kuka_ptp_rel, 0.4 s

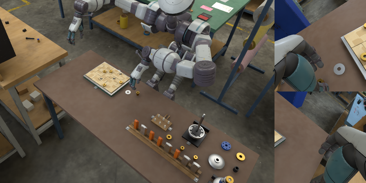R joints 145 100 -100 116 87 -66 8, 578 -556 207, 0 0 -100, 99 17 0, 79, tips 21 8 153, 30 108 155, 6 107 155. L joints 136 34 -110 139 53 -89 116, 544 21 90, 0 0 -100, -99 -11 0, 42, tips 21 -27 153, 30 -89 155, 6 -90 155. Torso joints 351. Base. Camera 1453 704 1243, -55 -40 -73, -64 77 6

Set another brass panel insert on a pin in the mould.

R: PTP_REL {A1 0.02, A2 -0.02, A3 0.05, A4 0.08, A5 -0.04, A6 -0.07, A7 0.10}
R: GRIP(79.3)
L: PTP_REL {A1 -1.59, A2 3.72, A3 -2.16, A4 0.74, A5 -4.24, A6 2.20, A7 -2.31}
L: GRIP(42.4)
